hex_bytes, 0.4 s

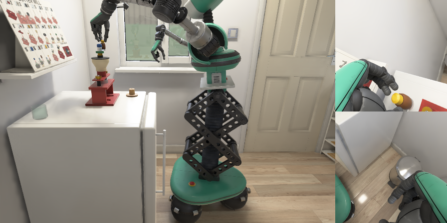R -45 209 1668, 47 88 -8, -85 43 -29, 17, tips 15 24 124, 15 70 125, 7 43 74, -10 41 66, -21 39 60. L -342 56 1237, -3 100 -4, 80 0 -60, 27, tips 15 -26 124, 24 -68 125, 6 -68 125, -10 -40 60, -22 -40 54. Base. Camera 1219, 1 35 94, 100 -2 0

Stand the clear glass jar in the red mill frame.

800800800800800800D2F80080080080080080080080080080080080080080080067296072A813860765B5880080080080080080080080080080180380C7FA7FF80D800800800
